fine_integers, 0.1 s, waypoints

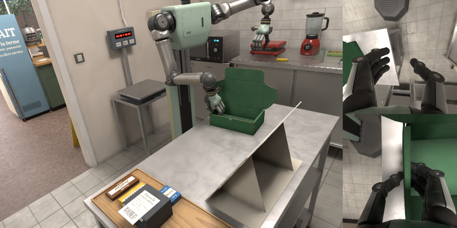R 486 -167 896, -9 23 -97, 93 36 0, 5, tips 0 1 144, 23 24 146, 0 24 146, -23 23 144. L 400 335 1174, -1 -17 -99, 0 99 -17, 46, tips 0 33 145, 23 -31 146, 0 -31 147, -23 -31 146. Base. Camera 1393 -991 1516, -78 45 -44, 55 83 -11
48580,-16740,89645,-16543,-24077,-2083,520,0,130,14420,2303,2446,14618,0,2420,14585,-2303,2307,14448,40046,33460,117415,35,-31223,2630,4599,0,3296,14540,2303,-3091,14643,0,-3073,14669,-2303,-3150,14644,0,0,0

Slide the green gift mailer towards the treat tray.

46949,-17140,89497,-18961,-22352,-2336,0,0,979,13918,2303,1830,14516,0,2206,14569,-2303,1616,14253,40087,33417,117416,37,-31223,2617,4601,0,3321,14572,2303,-3030,14638,0,-3137,14646,-2303,-3122,14639,5,10,-5
